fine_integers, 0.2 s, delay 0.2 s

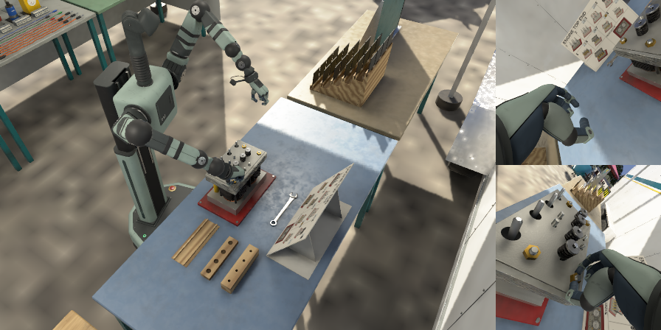R 521 -211 195, -1 0 -100, 53 85 0, 6, tips 13 25 90, 16 50 91, 6 37 56, -8 34 50. L 500 203 282, 0 0 -100, -96 29 0, 14, tips 14 -21 90, 14 -59 91, 5 -36 62, -8 -34 56. Base. Camera 907 -1174 1428, -22 64 -74, 95 31 -1
52064,-21085,19461,-8588,-30153,27,555,1286,2514,9042,1647,4981,9147,570,3676,5613,-827,3365,5019,49963,20346,28199,-18680,25226,-60,1387,1385,-2091,9001,1418,-5851,9121,541,-3627,6222,-815,-3385,5556,0,0,0

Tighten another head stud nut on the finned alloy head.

52029,-21085,19431,-13722,-28159,8,0,1643,4168,8170,1821,3489,8154,571,3729,5358,-826,3416,4817,49982,20361,28185,-18684,25230,-69,1369,1372,-2086,9001,1400,-5771,9162,541,-3628,6233,-813,-3384,5566,-3,8,5
